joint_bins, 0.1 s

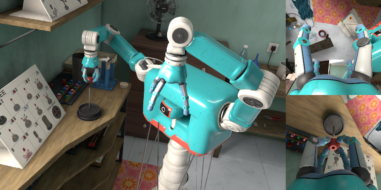R joints 62 108 -33 125 120 -100 24, 303 -406 1036, -2 0 -100, 95 30 -2, 31, tips 0 -19 123, 20 0 123, 0 24 123, -25 0 123. L joints 140 56 -91 70 -47 115 -41, 413 203 1261, 0 0 -100, 0 -100 0, 126, tips 0 73 123, 73 0 123, 0 -73 123, -73 0 123. Torso joints 353. Base. Camera 975 662 1679, -61 -62 -49, -75 65 10

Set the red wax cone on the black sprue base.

124 130 125 132 125 135 127 32 128 128 128 128 128 128 128 128 128 128 128 128 128 128 128 128 128 128 128 255 128 128 128 128 128 128 128 128 128 128 128 128 128 128 128 128
